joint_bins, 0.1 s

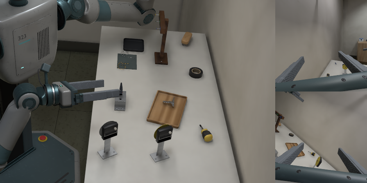R joints 40 31 -13 138 -111 63 -15, 544 -62 294, 50 86 -7, 81 -43 40, 128. L joints 28 64 48 133 -87 82 20, 440 443 461, 92 -38 -7, -38 -93 3, 128. Torso joints 578. Camera 1273 -973 1204, -44 65 -62, 79 61 9

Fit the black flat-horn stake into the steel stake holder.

129 128 128 128 128 129 129 255 128 129 128 128 128 128 128 255 128
